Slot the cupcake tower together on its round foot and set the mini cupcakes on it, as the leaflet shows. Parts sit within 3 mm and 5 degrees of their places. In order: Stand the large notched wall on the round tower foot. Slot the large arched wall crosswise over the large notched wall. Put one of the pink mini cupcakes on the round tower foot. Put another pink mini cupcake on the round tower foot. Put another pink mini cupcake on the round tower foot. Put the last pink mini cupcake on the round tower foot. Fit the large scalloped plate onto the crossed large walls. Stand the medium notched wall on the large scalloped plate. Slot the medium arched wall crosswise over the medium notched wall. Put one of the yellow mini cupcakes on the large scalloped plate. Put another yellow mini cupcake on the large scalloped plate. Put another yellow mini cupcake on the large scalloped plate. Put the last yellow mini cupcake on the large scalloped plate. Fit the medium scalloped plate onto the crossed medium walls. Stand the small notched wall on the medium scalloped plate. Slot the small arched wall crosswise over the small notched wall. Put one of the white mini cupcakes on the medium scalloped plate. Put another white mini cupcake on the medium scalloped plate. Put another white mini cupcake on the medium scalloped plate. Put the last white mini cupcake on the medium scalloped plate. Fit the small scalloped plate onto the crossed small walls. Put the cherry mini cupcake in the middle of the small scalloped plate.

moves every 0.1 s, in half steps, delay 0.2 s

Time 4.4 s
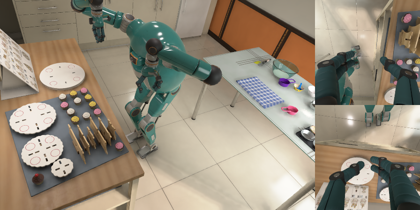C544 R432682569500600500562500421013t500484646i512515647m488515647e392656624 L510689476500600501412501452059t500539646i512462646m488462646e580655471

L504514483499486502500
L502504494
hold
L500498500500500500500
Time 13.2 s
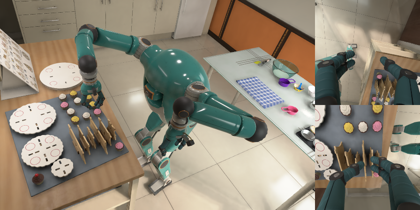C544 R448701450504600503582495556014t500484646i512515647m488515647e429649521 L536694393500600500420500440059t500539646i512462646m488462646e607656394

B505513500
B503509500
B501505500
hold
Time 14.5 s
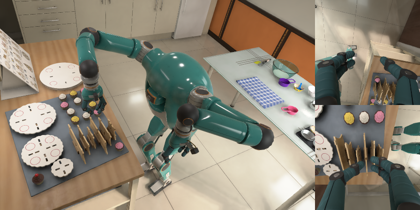C544 R451701441504600503582495556014t500484646i512515647m488515647e433649513 L539693385500600500420500441059t500539646i512462646m488462646e610656386

R492570501
R493560502
R497542500
R500520500
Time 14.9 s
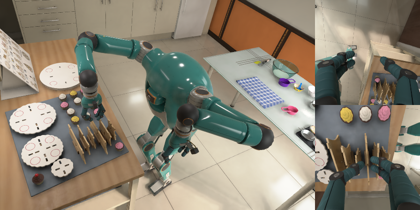C544 R449714442504600503583495556014t500484646i512515647m488515647e430655513 L538693385500600500420500441059t500539646i512462646m488462646e610656386

hold
R500500500
hold
R500504500
R502516501500502500500
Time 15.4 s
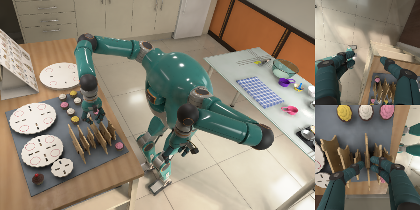C544 R449718442504600503583495556014t500484646i512515647m488515647e429657513 L539693385500600500420500441059t500539646i512462646m488462646e610656386

R502530504
R503534503
R502532501
R500520500
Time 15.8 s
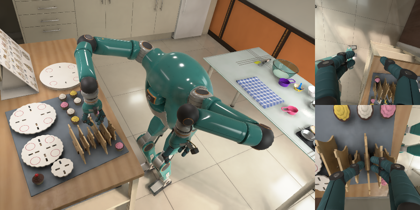C544 R449721442504600503583495556014t500484646i512515647m488515647e429659513 L539693385500600500420500441059t500539646i512462646m488462646e610656386

hold
hold
Rt500504500i500495500m500495500
Rt500505500
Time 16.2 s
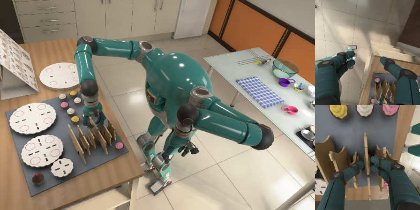C544 R449726442504600503583495556014t500484646i512515647m488515647e428661513 L539693385500600500420500441059t500539646i512462646m488462646e610656386

R500500500t500505500i500494500m500494500
Rt500505500i500494500m500494500
Rt500503500i500494500m500494500
Rt500504498i500497498m500497498
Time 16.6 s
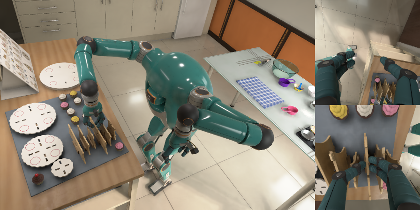C544 R449726442504600503583495556005t500488646i512510647m488510647e428661513 L539693385500600500420500441059t500539646i512462646m488462646e610656386

Rt500510495i500494496m500493496
Rt500516492i500490494m500489494
Rt500516492i500488495
Ri500488495m500488494
